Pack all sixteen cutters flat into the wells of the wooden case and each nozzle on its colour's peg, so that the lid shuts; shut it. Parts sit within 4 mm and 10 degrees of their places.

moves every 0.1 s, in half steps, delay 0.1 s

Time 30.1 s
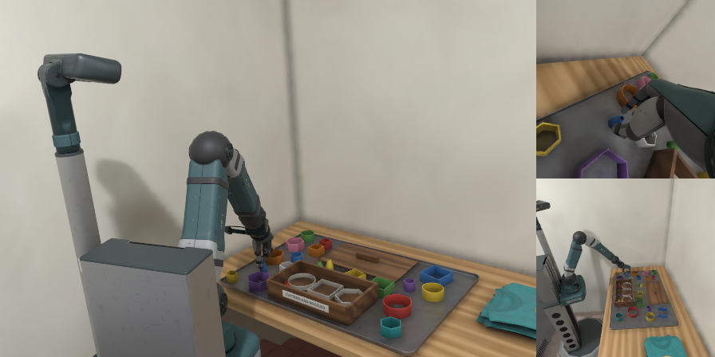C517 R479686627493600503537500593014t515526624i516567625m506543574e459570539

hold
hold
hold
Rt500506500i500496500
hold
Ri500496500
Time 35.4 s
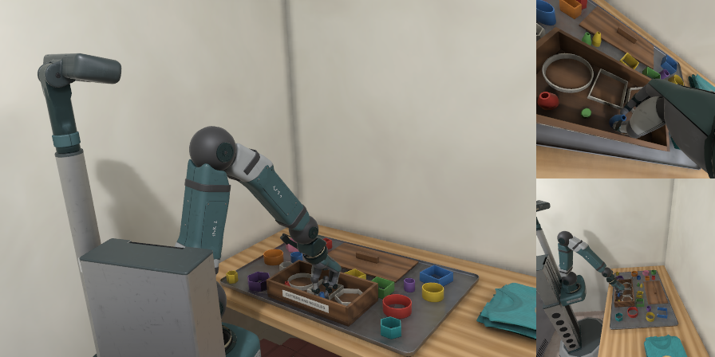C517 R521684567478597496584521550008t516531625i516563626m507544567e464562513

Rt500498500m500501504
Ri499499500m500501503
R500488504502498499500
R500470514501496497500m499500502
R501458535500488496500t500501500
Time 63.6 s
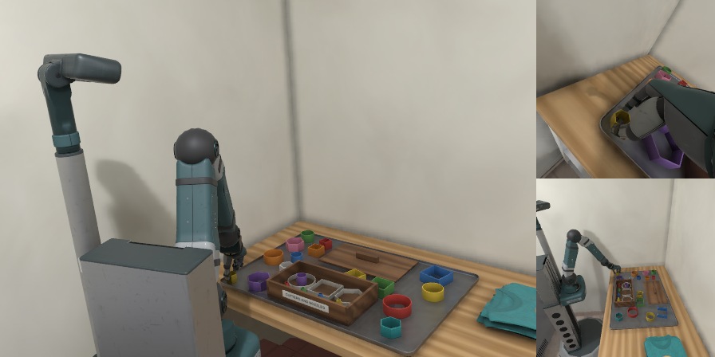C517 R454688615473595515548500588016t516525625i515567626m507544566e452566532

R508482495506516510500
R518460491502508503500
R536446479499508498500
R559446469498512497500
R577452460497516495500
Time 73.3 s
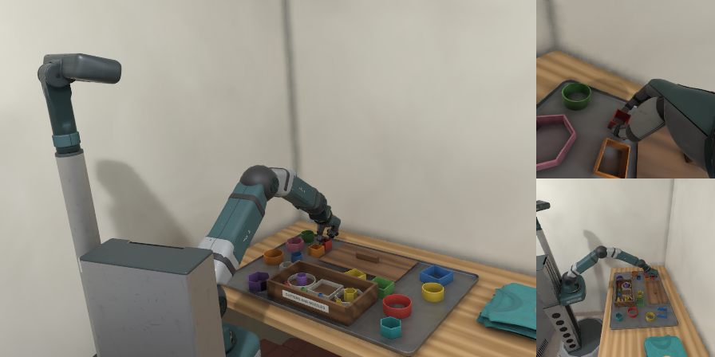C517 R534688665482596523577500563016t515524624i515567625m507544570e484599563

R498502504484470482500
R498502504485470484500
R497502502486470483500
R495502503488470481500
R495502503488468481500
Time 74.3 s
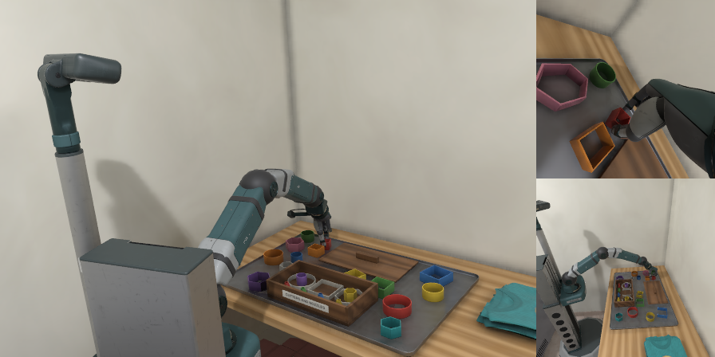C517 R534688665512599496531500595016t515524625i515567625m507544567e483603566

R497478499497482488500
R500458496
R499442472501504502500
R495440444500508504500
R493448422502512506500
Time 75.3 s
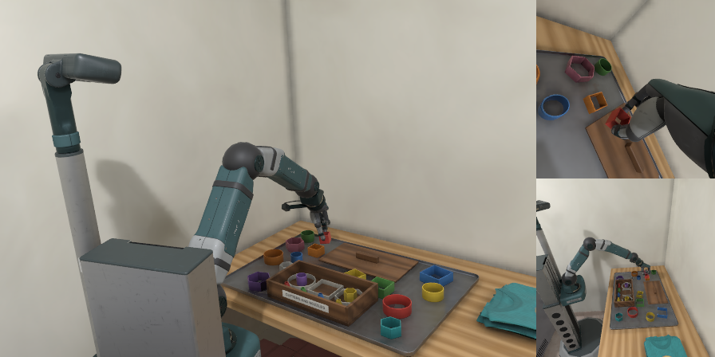C517 R531671639516599495532499595016t515524625i515567625m507544567e476578546

R492490396502518506500
R491494394501520509500
R493500393501522509500
R494504394502522506500
R494510394502522506500
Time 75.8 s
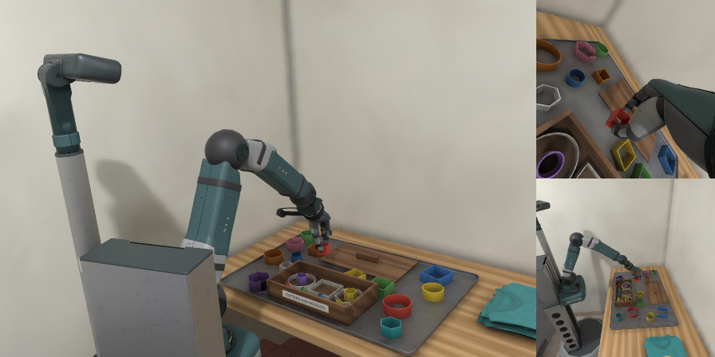C517 R527669611509600496549499587016t515524625i515567625m507544567e469567528

R495516396502522506500
R494526406502520506500
R495536422502518503500
R500540452501512502500
R503536479
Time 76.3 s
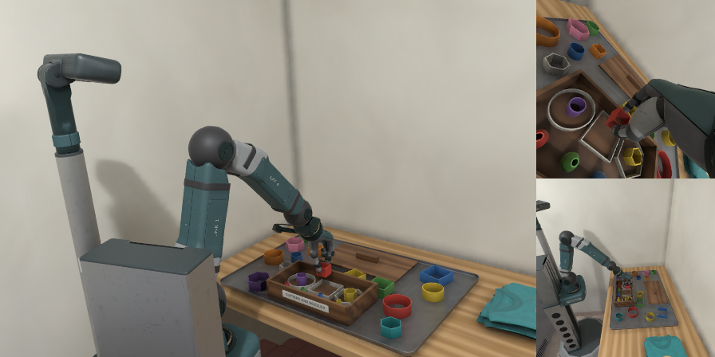C517 R525674587504600498564499577016t515524625i515567625m507544567e463563516

R503524493
R501512497498500501500
hold
hold
hold
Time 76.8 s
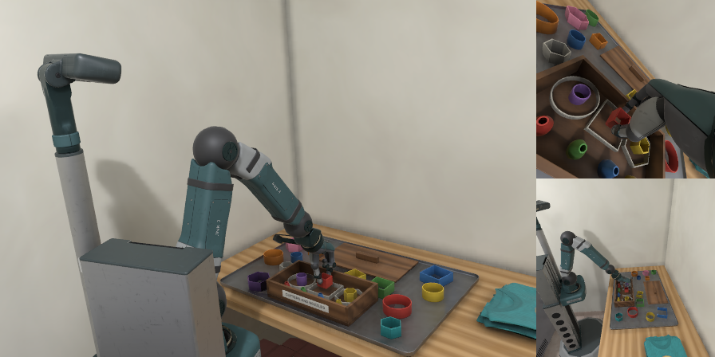C517 R525680584503600497566500575016t515524625i515567625m507544567e465563517

R501506502
R501512502
R500522500
R499528498
R500522500
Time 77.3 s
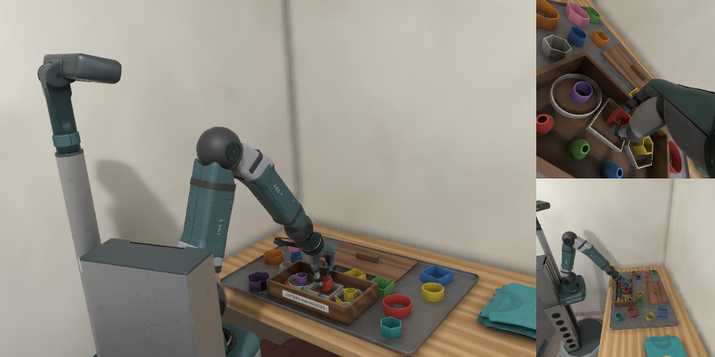C517 R525683584503600497566500575016t515524625i515567625m507544567e466564519

R500514500
hold
hold
R500504500500498500500
hold
R500504500500500500500
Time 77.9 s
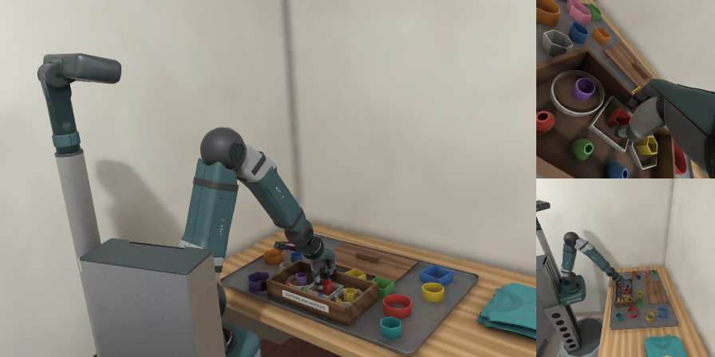C517 R525685584503600497565500576016t515524625i515567625m507544567e468565521

hold
Rt501506499i501495499m500500499
Rt500502500i500498500
Rt500499500i500501500m500500501
Rt500497500i500503500m500500501
Rt500495500i500505500
hold
Rt500498500i500504500m500500502
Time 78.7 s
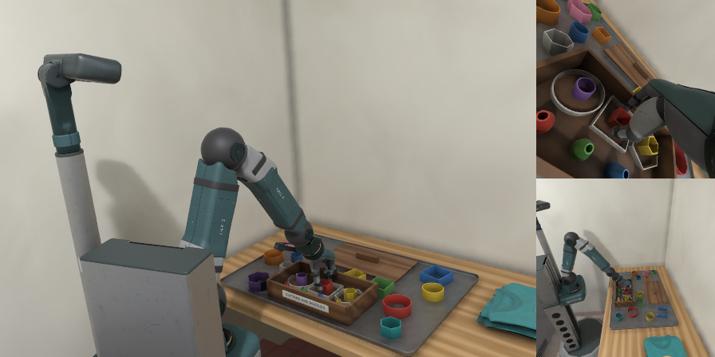C517 R525686584503600497565500576020t515521625i515570626m507544568e468565521

Ri500502500m500500504
R498496501t500501500m499500505
R498476504500498500500m499500504
R495454515500496500500
R485444543501492502500m500500502
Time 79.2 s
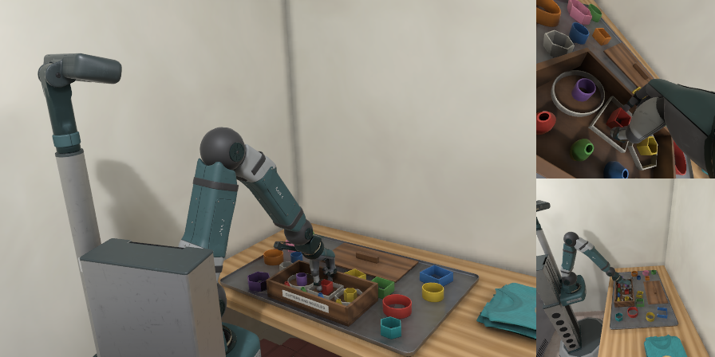C517 R525684584503600497565500576024t515520625i515573626m506543572e467564520

R476448574501486502500
R469462596501482502500
R465476605501482502500
R463488609502484503500
R461496613502484503500
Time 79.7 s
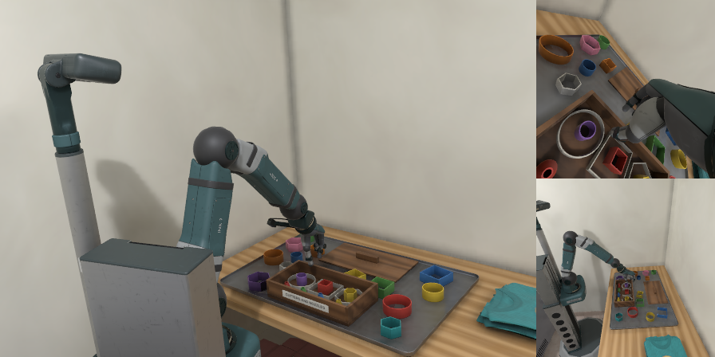C517 R519672603502600498555500583024t515520625i515574626m506543574e465564523

R460506611504484502500
R460516609503486501500
R463528602503488501500
R467538590501490502500
R478540562501494502500
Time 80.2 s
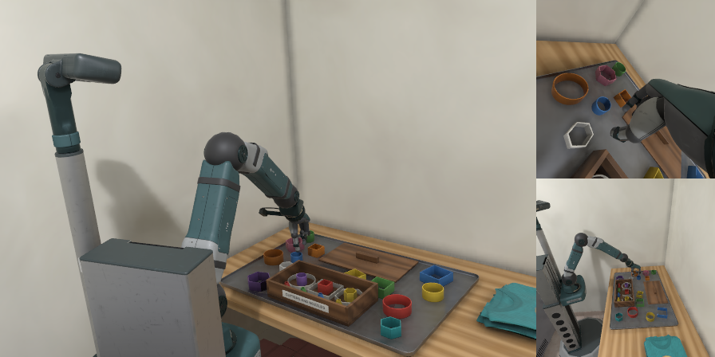C517 R510675632501600499544500590023t515520625i515574626m506543574e468572539

R486538533503498501500
R494524513
R496512505
R498504501
hold
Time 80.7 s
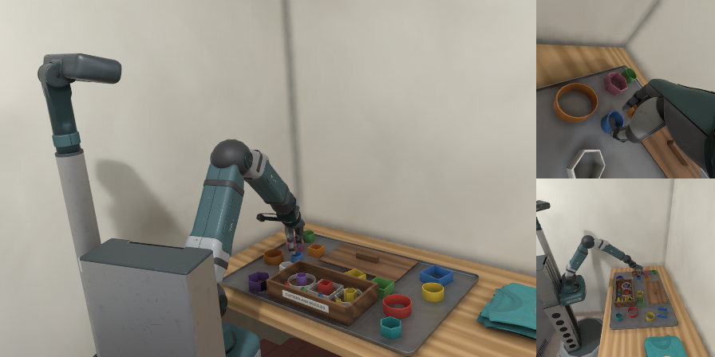C517 R507682641500600500541500591023t515520625i515574626m506543574e470578548

R500502500
hold
hold
hold
Rt500495500i500505500
R501504502
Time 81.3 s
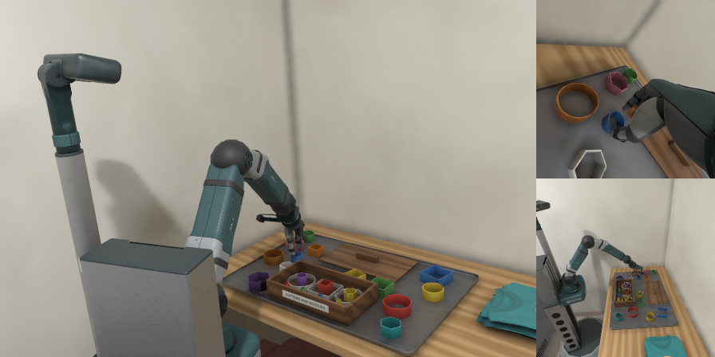C517 R507683641500600500541500591024t515520625i515574626m506543574e470578548

R501514502
R500522500
R499522498
R500516500
R500510500
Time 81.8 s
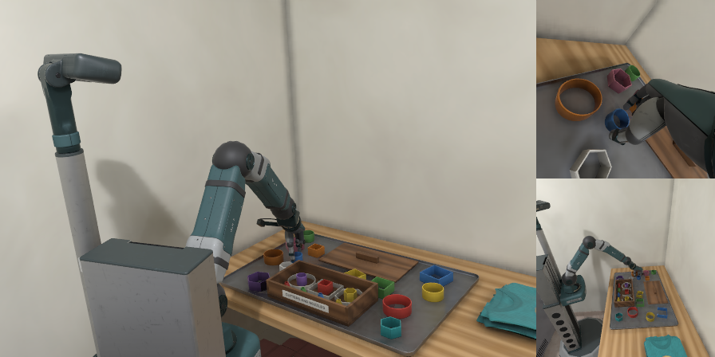C517 R507687641500600500541500591031t514515625i515578626m506543574e471579550

hold
hold
hold
Rt501507500i500494500
hold
Rt500507500
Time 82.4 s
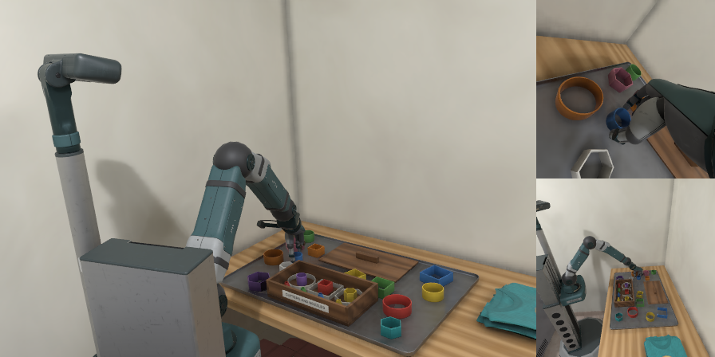C517 R507688641500600500541500591027t515518625i515576626m506543574e471580550

Rt500506500i500494500
Rt500503499i500496499
Rt501505499i501493499m500500497
R501488497
R501466494t501507499i501493499m500500497
R500444478t500507499m500500497
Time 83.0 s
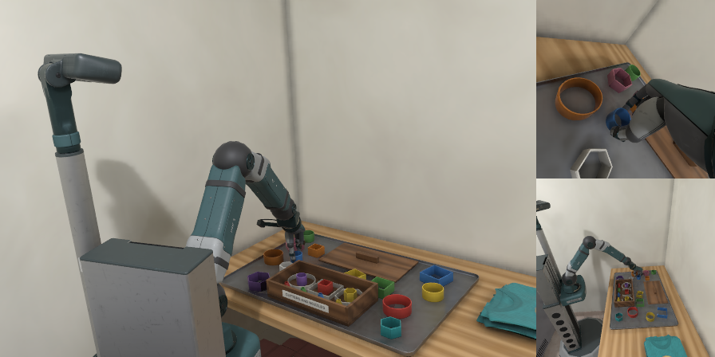C517 R507686641500600500541500591022t515521625i515573626m506543572e471579550

R501432457500502500500m500500497
R503434431500506500500
R505448411498508501500m500500497
R506468401498510501500
R507486396498512501500
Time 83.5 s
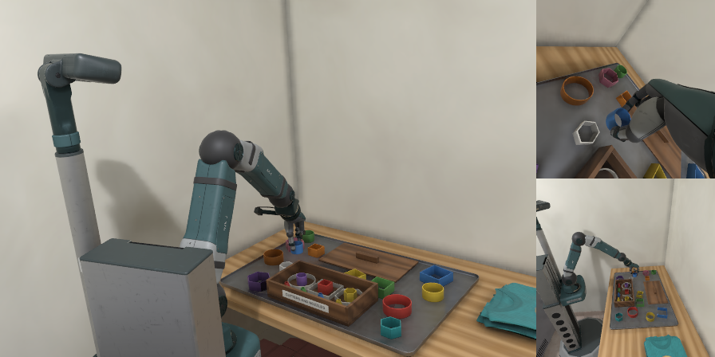C517 R507671625500600500545500589022t515521625i515573626m506544568e466569535

R507500396500512500500
R507512400500512500500
R506520420498510501500
R505526449
R504522473497504499500
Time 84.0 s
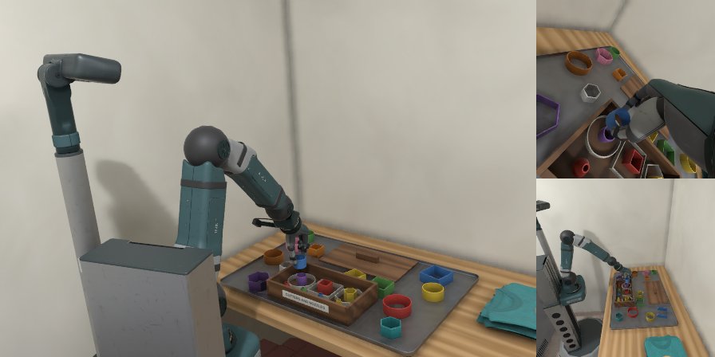C517 R508673601500600501554499584022t515521625i515573626m506543567e460563518

R503514486
R503506493
hold
hold
hold
R499504498499498498500
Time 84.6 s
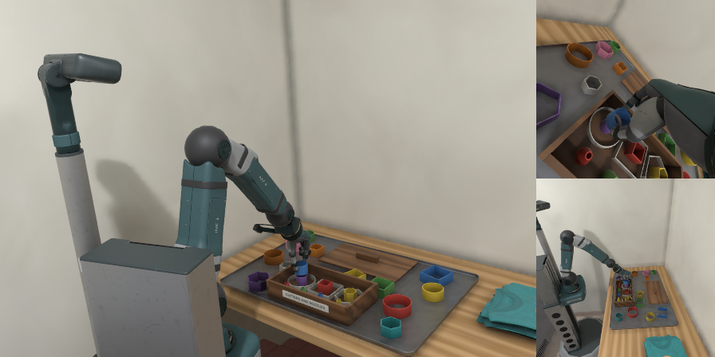C517 R509675598500600500555500584022t515521625i515573626m506543567e460563518

R498510497498494497500
R499516498
R500520500
R500526500
R500530500
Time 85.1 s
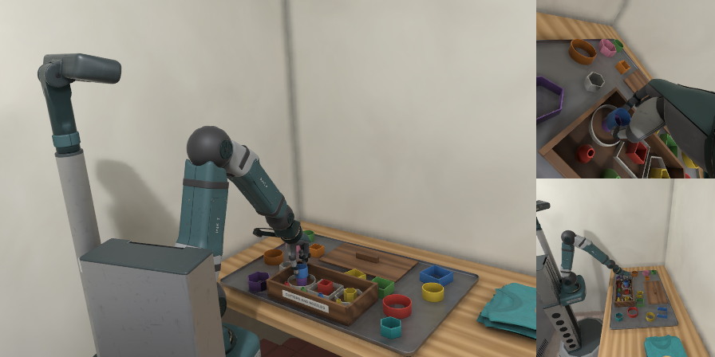C517 R508678598502600499553500585022t515521625i515573626m506543567e461563520

R500528500
R500520500
R500512500
R500508500
hold
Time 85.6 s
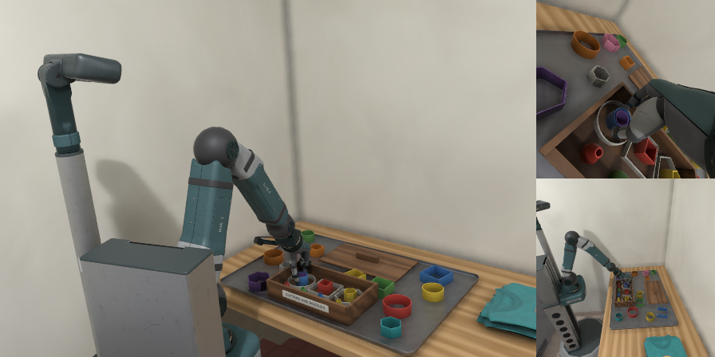C517 R508684598502600499553500585022t515521625i515573626m506543567e464565524

Rt502507499
hold
hold
Rt500504500i500497500
Rt499500500i500499500
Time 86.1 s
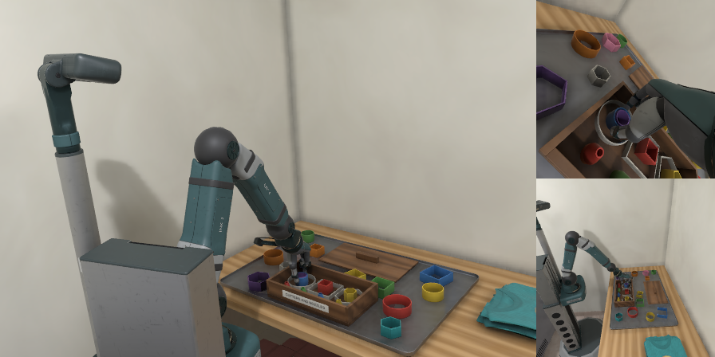C517 R508685598502600499553500585022t516521625i515573626m506543567e464565524

Rt499498500i500502500
Rt499496500i500504500
Rt499495500i500505500
Rt500496500i500503500m500500501
Rm500500504
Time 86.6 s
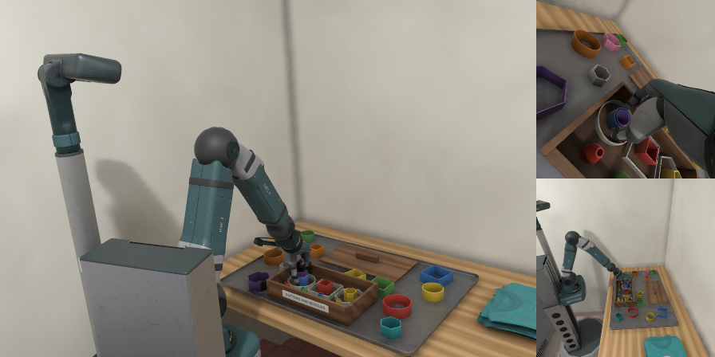C517 R508685598502600499553500585027t515518625i515576626m506543567e464565524

Rm500500506
R499488503t500500499
R497466507501502502500m500500504
R491452523505508508500
R483454544510518515500
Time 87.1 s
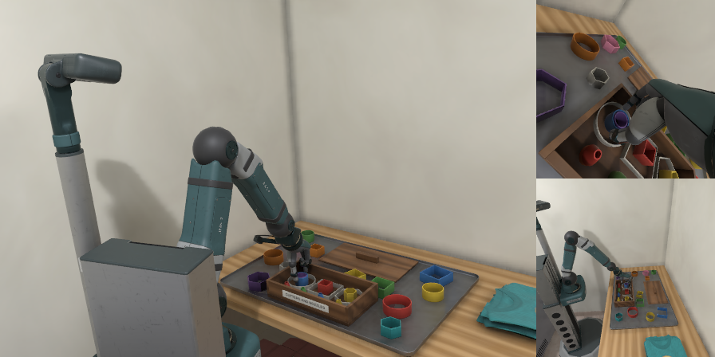C517 R508682599501600499553500585030t515516624i515578626m506543573e463564523

R477472560515522519500
R474492564517524522500
R473510562518524521500
R473522562520524520500
R477528553519520519500
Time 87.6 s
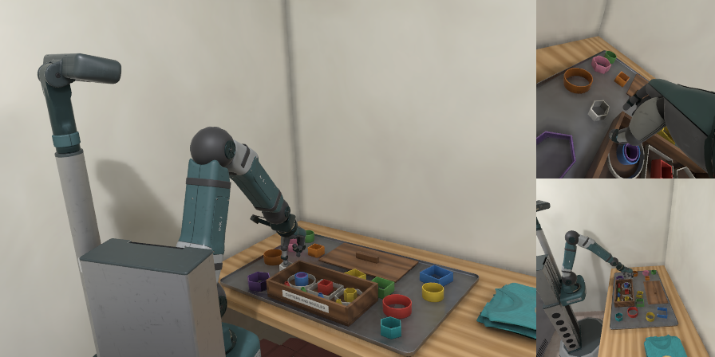C517 R502676613485598513568500573030t515516624i515578626m506543574e462565526

R483530537515516512500
R491524520510510508500
R494514509
R498506504
R498502501
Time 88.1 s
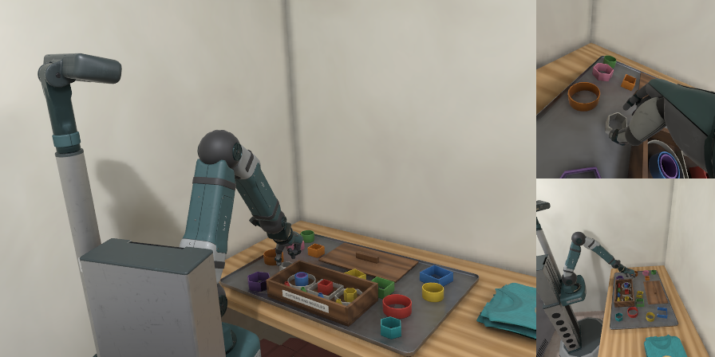C517 R498682623478594526577500564030t515516624i515578626m506543574e465569534

hold
hold
R500512500t500499501i500501500
R500522500501502502500
R500526500
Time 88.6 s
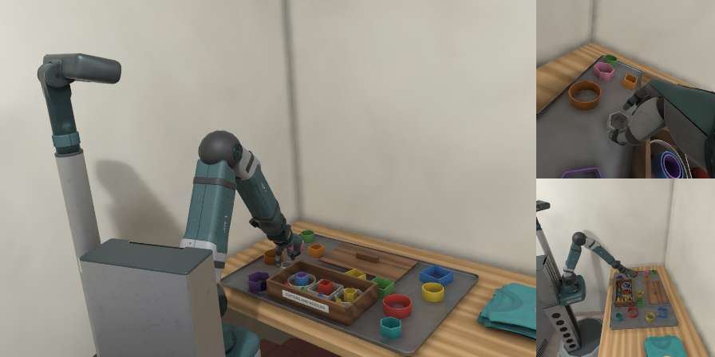C517 R498684623478594527577500564031t515515624i515578626m506543574e465569535

R500520500
R500510500
hold
hold
Rt500506500i500494500
hold
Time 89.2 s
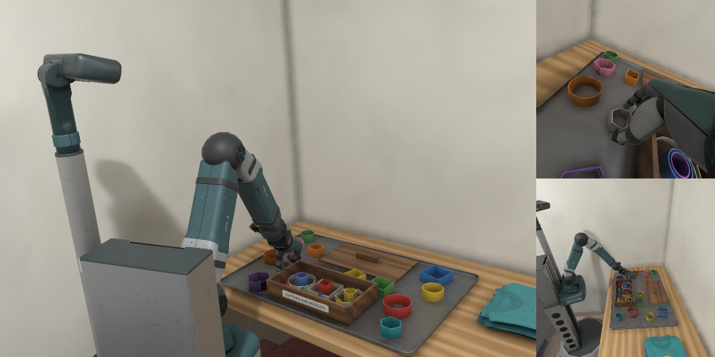C517 R498688623477594527577500564031t515515625i515578626m506543574e466571538

Ri500494500
Rt500505500i500494500
Rt500503499i500497499
Rt500506499i500494499m500500498
R500500500499498498500m500500497
R499500503493488493500t501507499i501493499m500500497
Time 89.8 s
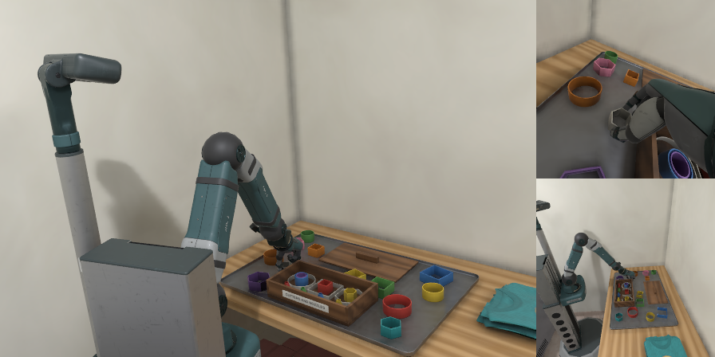C517 R498688623477594527577500564023t515520625i515573625m506543573e466571538

R499502503487478487500m500500497
R498502504485472484500m500500497
R498502504484470482500
R498502504485470481500t499506499m500500497
R498502504486470483500
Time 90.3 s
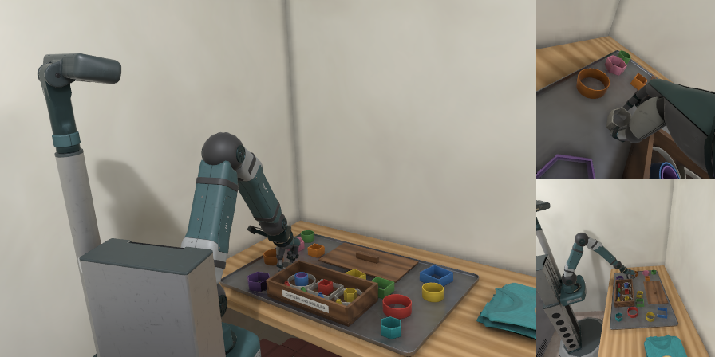C517 R498688623486598511561500579023t516520625i515572625m506543569e466571539

R497502502488470481500
R497502502490470480500
R495502503491470482500
R495498503491472482500
R496478500495482489500
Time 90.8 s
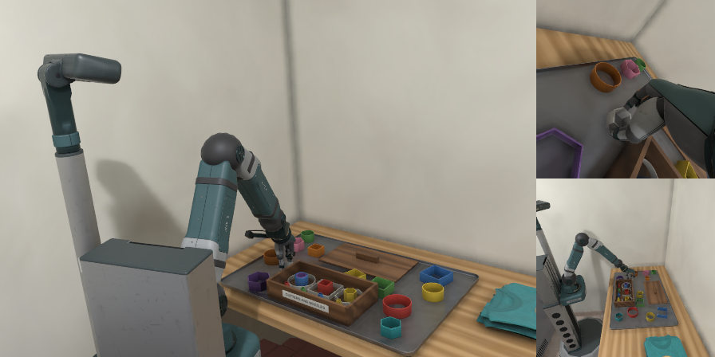C517 R498688623502600499538500593023t515520624i515572625m506543567e466571540

R499452498
R502426496
R510414489501504502500
R533432462502516503500
R557462433502528506500
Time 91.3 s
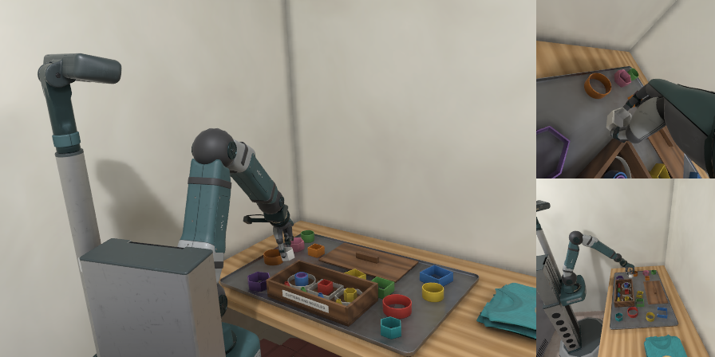C517 R499672622505600499535499594023t515520624i515572626m506543567e462567531

R570484420503534508500
R572492416503536508500
R572498416504536507500
R574502415504536507500
R572504416503536505500
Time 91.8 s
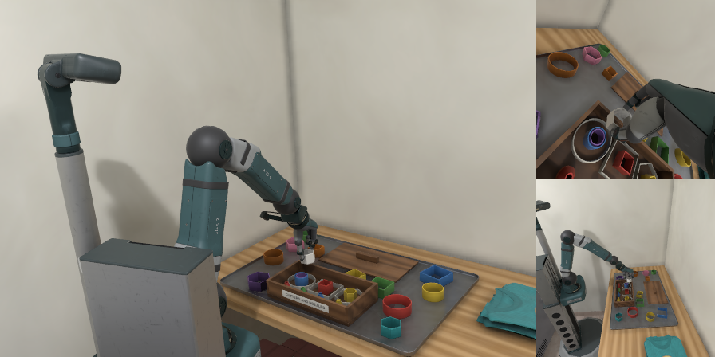C517 R516669601498600502562500579023t515520624i515572626m506543567e461563519

R572506416503536505500
R570508417505536504500
R570514417505536504500
R567518419507536503500
R561520425505532504500
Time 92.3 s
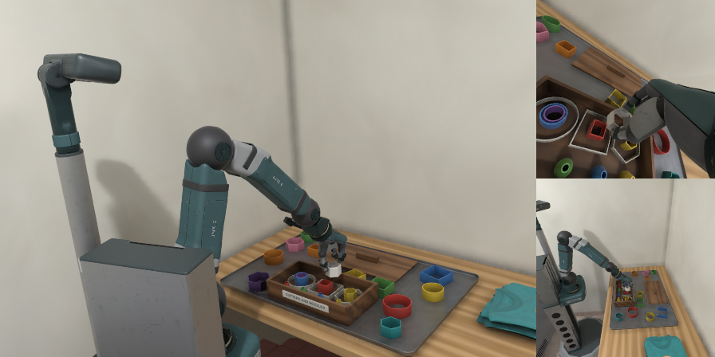C517 R533671580494599509584500555023t515520624i515572626m506543567e462562513

R547522444504524502500
R531522463503516501500t501506499m500501499
R516516478
R509508487500504500500
R506504494
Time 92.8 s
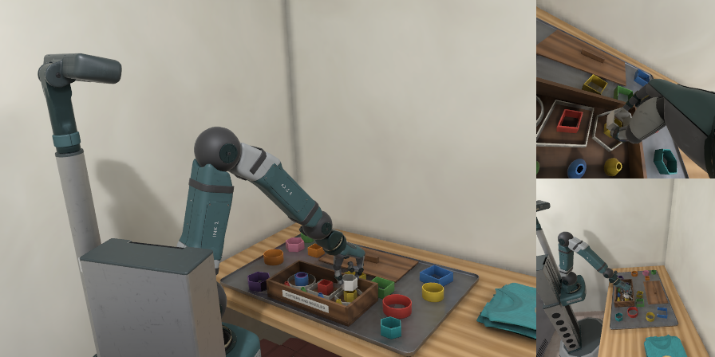C517 R541675570495599513591500540023t515520624i515572626m506544566e466563513

hold
hold
hold
R500504500496496498500
R500508500496492498500
R500514500
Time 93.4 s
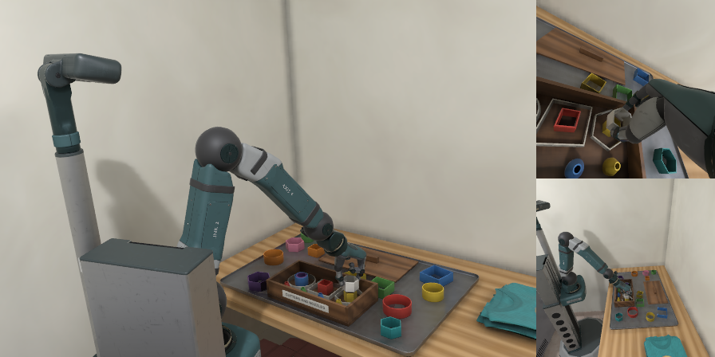C517 R541676570495599512591500541023t515520624i515572626m506544566e467563513

R500520500
R500526500500502500500
R500530500503504501500
R500526500
R500520500
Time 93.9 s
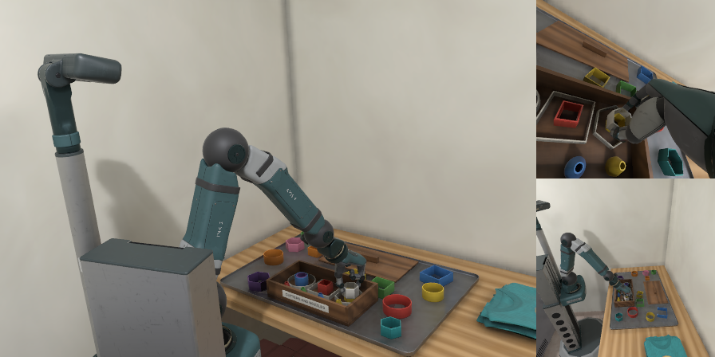C517 R541682570495599512591500542023t515520624i515572626m506544566e471564515

R500512500
R500508500
R500504500
R500502500
hold
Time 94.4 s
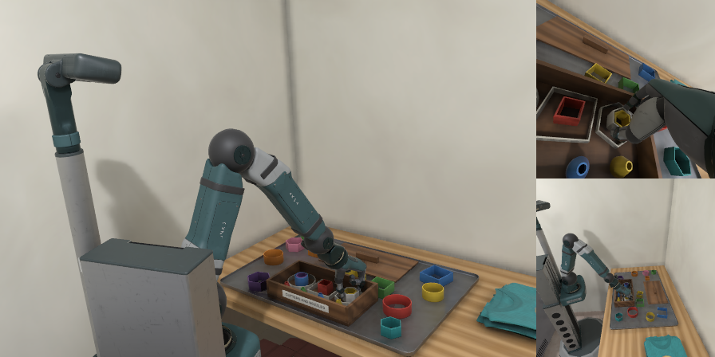C517 R541685570495599512591499541023t515520624i515572625m506544566e473565517

hold
Rt501503500i500497500
Rt500499500i500499500
Rt500498500i500502500
Rt500496500i500504500
Rt500495500i500507500m500500502
Rt500496500i500505500m500499505
Rt500498500m500500506
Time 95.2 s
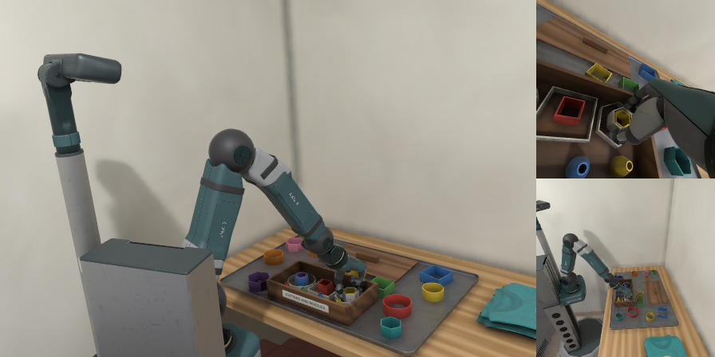C517 R541685570495599512591499541030t515515625i515577626m506544567e473565517

Rm500500505
R500486500m500500504
R500464500
R495448522500496500500
R489446557501488502500
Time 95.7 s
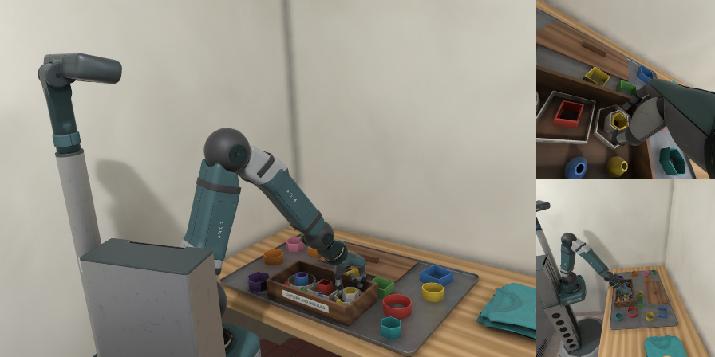C517 R541680570495599512591499541032t515514624i515579626m506544574e471564515

R482458587501484502500
R479474604501482502500
R474488612503480501500
R474496614503482501500
R475502616504484502500
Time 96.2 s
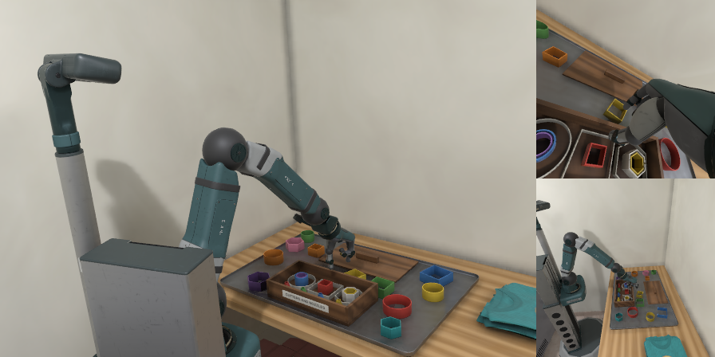C517 R537672594492599512583500555032t515514624i515579626m506544574e469565520

R473506617504484502500
R472510615503484501500
R472512613503486501500
R474514614504488502500
R474518614504488502500
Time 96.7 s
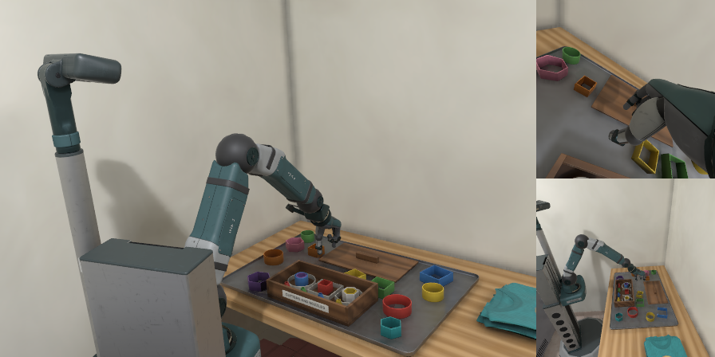C517 R531674624489599512575500566032t515514624i515579626m506544574e474572535

R476522611504490502500
R476526603503490501500
R480528584503492501500
R485526557503496501500
R492520531503498501500
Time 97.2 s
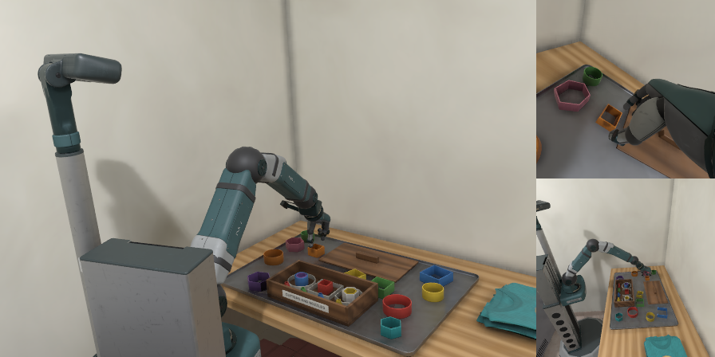C517 R525680649486598512569501573032t515514624i515579626m506544574e478584552

R495512515
R498506508
R499502503
hold
hold
R500512500
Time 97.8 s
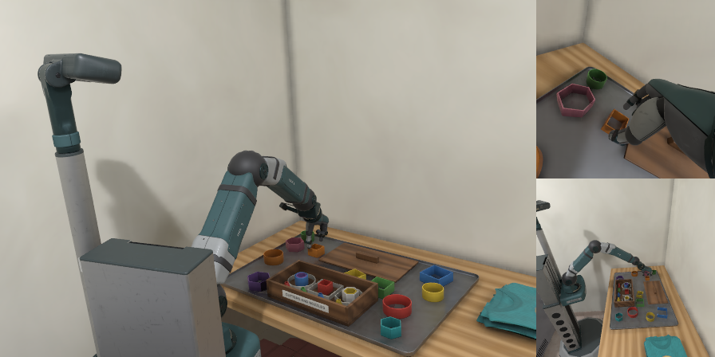C517 R524683653486598513568500573032t515514624i515579626m506544574e479587555

R501524502501502502500
R501526502
R500518500
R500510500
hold
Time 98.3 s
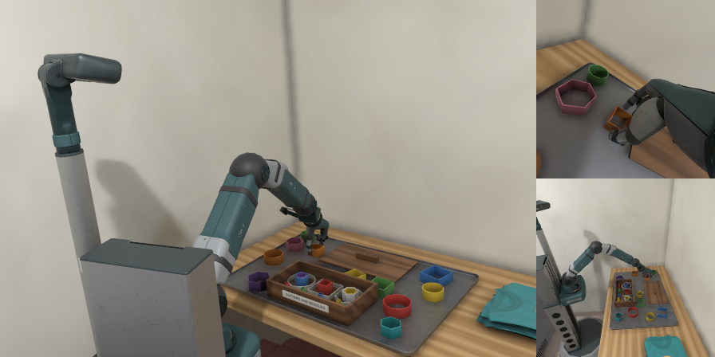C517 R525687653485598514569500572032t515514624i515579626m506544574e479589557

hold
hold
Rt500505500i500495500
hold
Rt500505500i500494500
Rt500505500i500494500
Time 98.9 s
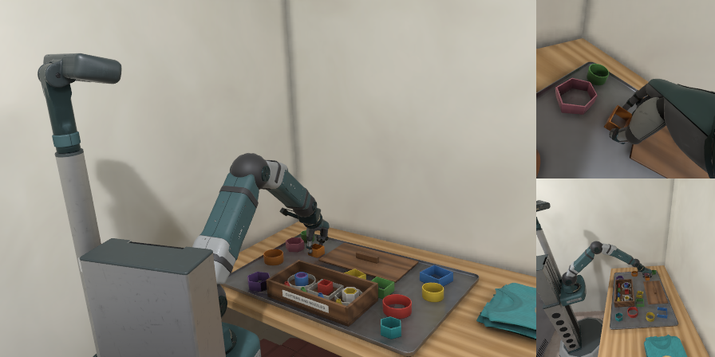C517 R525688653485598514569500572026t515518625i515575626m506544574e479589557

Rt500504500i500494500
Rt500501500i500498500
Rt500504499i500495499m500500499
Rt501505499i501494499m500500497
R500502500499498498500t501508499i501493499
R498502501496488493500m500500497
R498502501490480488500t500507499m500500497
